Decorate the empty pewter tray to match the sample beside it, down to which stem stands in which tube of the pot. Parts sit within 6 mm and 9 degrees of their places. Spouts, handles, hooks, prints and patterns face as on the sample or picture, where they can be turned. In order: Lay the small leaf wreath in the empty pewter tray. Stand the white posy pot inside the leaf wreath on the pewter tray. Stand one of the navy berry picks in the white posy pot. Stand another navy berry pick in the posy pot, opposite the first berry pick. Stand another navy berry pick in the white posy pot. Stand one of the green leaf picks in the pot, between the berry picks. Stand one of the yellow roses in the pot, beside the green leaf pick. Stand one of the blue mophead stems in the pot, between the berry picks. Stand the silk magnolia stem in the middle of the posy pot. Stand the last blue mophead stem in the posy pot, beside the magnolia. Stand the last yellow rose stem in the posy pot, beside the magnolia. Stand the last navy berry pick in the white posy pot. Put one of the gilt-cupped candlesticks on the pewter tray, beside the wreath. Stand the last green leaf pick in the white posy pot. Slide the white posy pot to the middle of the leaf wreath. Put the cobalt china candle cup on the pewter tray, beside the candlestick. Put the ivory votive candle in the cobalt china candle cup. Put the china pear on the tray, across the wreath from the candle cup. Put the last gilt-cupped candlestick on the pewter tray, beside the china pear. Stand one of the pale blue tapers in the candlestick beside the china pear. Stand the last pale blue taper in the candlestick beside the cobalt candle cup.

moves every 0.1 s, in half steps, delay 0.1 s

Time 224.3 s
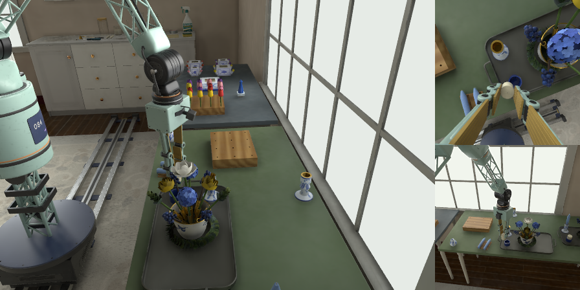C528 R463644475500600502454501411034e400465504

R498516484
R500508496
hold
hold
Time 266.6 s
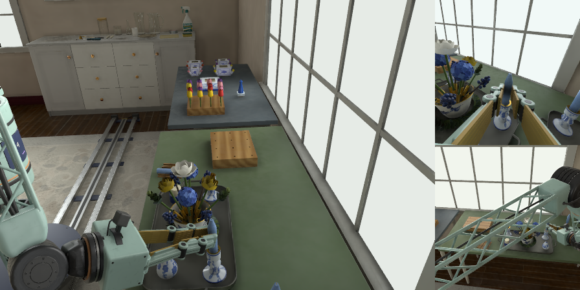C528 R491637392580532550553500415019e383509396

R500510502
R500502502498500504517
R500500502
hold
hold
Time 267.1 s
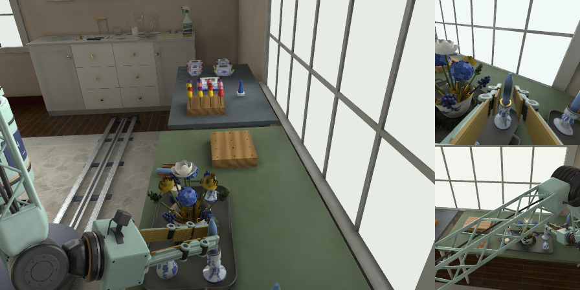C528 R491637392580533550553500415037e383508397

hold
hold
R491496495
R481492488
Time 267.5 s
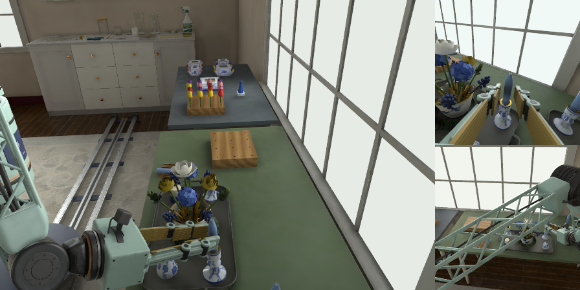C528 R490637392580534550553500415037e383507397

R465484478
R457480475
R450474484500500502500
R444470500499500506500
